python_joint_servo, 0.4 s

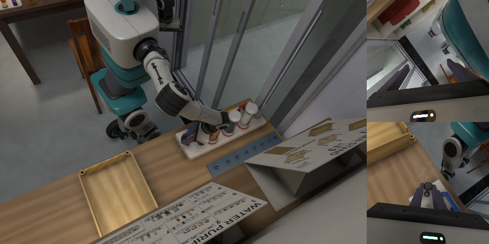R joints 44 125 -89 116 -63 71 26, 59 -479 90, -33 37 -87, 75 66 0, 27. L joints 145 -2 -112 118 -41 53 -30, 241 -39 228, 1 0 -100, -84 54 -1, 128. Torso joints 381. Base. Camera -366 -872 1164, 37 37 -85, 80 -60 9
right.servo_j([0.764, 2.185, -1.557, 2.023, -1.092, 1.238, 0.448])
right.gripper.move(0.027)
left.servo_j([2.528, -0.038, -1.950, 2.063, -0.719, 0.925, -0.532])
left.gripper.move(0.128)
torso.move(0.381)
base.move(0.000, 0.000, 0.000)

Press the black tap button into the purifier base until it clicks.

right.servo_j([0.740, 2.108, -1.467, 1.989, -1.161, 1.311, 0.391])
right.gripper.move(0.000)
